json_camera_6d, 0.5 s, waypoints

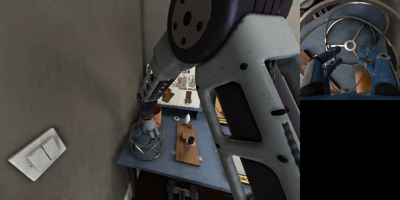R -15 210 629, 0 85 53, -81 -31 50, 43, tips 18 -30 147, 18 29 147, -18 29 147, -18 -29 147. Base. Camera 590, 0 -85 -53
{"arm": {"position": [-0.015, 0.210, 0.629], "rotation": [-0.591, 0.426, -0.685, -0.807, -0.313, 0.501], "gripper": 0.043, "thumb": [0.018, -0.030, 0.147], "index": [0.018, 0.029, 0.147], "middle": [-0.018, 0.029, 0.147], "ring": [-0.018, -0.029, 0.147]}, "base": [0.000, 0.000, 0.000]}

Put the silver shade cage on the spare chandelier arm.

{"arm": {"position": [-0.014, 0.267, 0.664], "rotation": [-0.591, 0.427, -0.684, -0.807, -0.316, 0.500], "gripper": 0.043, "thumb": [0.018, -0.029, 0.147], "index": [0.018, 0.029, 0.146], "middle": [-0.018, 0.029, 0.146], "ring": [-0.018, -0.029, 0.146]}, "base": [0.000, 0.000, 0.000]}
